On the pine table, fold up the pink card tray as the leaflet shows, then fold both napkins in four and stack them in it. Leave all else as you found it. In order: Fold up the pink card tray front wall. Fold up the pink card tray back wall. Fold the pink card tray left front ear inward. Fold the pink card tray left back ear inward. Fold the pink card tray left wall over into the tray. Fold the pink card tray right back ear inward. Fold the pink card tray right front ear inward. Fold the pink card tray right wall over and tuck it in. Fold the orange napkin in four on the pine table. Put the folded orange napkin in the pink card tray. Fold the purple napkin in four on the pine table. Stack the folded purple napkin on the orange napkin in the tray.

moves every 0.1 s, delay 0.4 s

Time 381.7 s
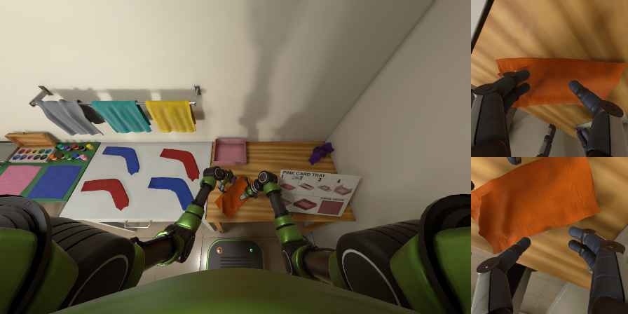C557 R518734331491599514585500553060t500461646i512538647m488538647e554657250 L489738347509599488574501567062t500540645i512461647m488461646e449656263 E500557

R490510494501488501500i500501500
R492508495501491501500m500501500
L500499499500500500500
L500499499
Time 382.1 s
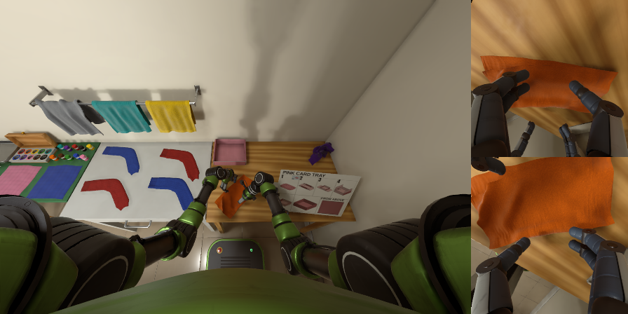C557 R515738329488598513574500567061t500460646i512539646m488539647e553657253 L491741350511599489569500573062t500540645i512461647m488461646e450655265 E500557

hold
hold
R500505500500499500500 L500505498
R500510501500498500500 L499510497
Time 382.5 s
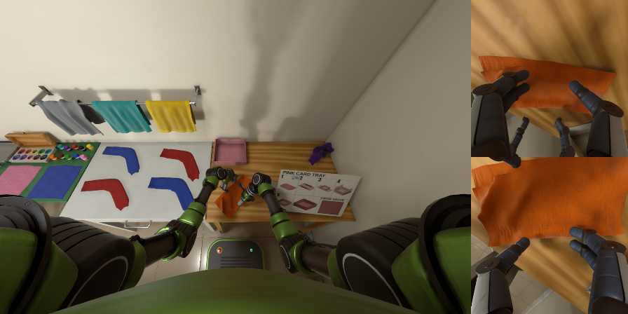C557 R513740328486598513569500573062t500460646i512539646m488540647e553657254 L492741350511599490569500573062t500540645i512461647m488461646e450655266 E500557

R500514502 L499514496
R500516502500497500500 L499516496
R501516502 L500516496
R501516502500497500500 L500516496
R501513501 L500513497
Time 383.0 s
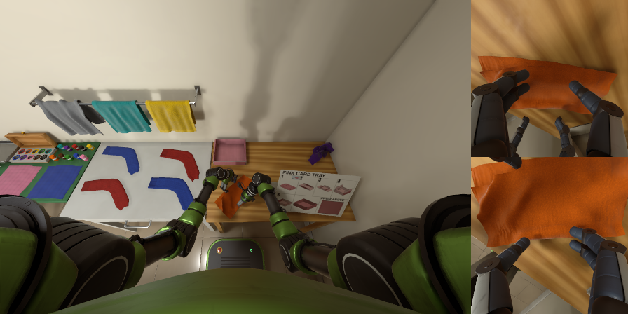C557 R513742329486598513568500573062t500460646i512539646m488540647e552657256 L491743350511599489569500573062t500540645i512461647m488461646e450655266 E500557

R500510501 L500509498
R500507500 L500507499
R500506499 L500506499
R500506498 L500506499
